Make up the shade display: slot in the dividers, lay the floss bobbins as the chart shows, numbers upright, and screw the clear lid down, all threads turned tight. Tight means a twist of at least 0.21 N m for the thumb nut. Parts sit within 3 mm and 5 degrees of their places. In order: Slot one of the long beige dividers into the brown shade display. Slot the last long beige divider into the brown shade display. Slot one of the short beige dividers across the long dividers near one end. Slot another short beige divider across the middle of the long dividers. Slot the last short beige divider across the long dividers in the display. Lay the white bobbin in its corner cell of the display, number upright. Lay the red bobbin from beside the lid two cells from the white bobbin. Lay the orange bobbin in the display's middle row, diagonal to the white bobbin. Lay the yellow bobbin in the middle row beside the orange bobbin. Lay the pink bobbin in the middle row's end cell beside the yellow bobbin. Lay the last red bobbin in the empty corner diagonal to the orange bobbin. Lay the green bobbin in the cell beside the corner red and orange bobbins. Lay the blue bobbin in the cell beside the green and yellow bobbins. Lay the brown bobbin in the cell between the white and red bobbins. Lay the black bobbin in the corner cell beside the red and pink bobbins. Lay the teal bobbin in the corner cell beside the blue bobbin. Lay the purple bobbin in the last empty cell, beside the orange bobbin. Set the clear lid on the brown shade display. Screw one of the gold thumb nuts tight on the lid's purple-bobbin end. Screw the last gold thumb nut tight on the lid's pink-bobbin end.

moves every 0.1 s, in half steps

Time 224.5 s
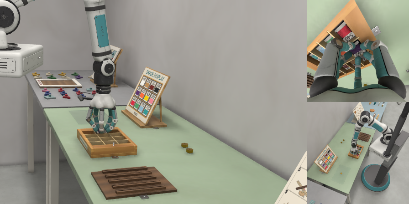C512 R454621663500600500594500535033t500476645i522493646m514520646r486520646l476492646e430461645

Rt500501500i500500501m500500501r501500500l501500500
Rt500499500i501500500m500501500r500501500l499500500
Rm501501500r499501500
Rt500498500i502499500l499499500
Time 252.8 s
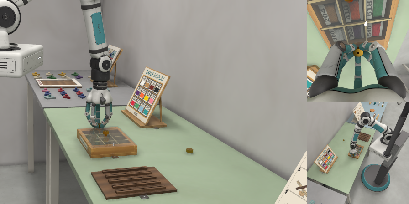C512 R450619672500600500431500573022t500481647i518494647m512516647r489515646l483494647e425460650

R498498499500608500500i488505493m491489493l512505493
R498498499501608498500
R498498499501608498500
R498498499500608500500
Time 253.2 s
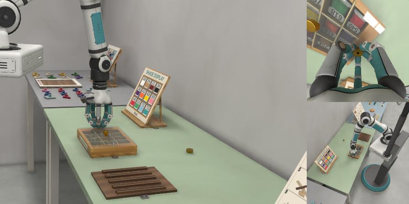C512 R450619672500600500504500600022t500481647i518494647m512516647r489515646l483494647e425460650

R498498499500608500500
R498498499500608500500
R498498499502608501500
R498498499502608501500
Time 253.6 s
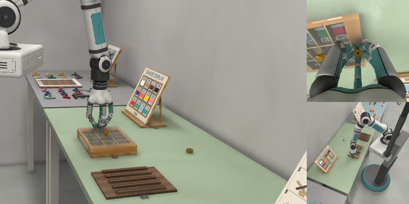C512 R450619672500600500575500566022t500481647i518494646m512516647r489515646l483494647e425460650

R500498500501608498500
R500498500500608500500
R500498500500608500500
R500498500500608500500
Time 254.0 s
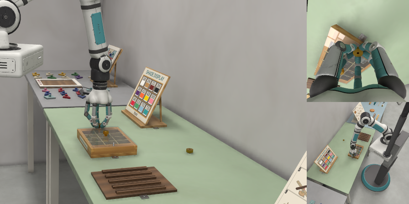C512 R450619672500600499600500493022t500481647i518494646m512516647r489515646l483494647e425460650

R500498500501608498500
R500498500501610498500
R500498500501610498500
R501498498502608501500
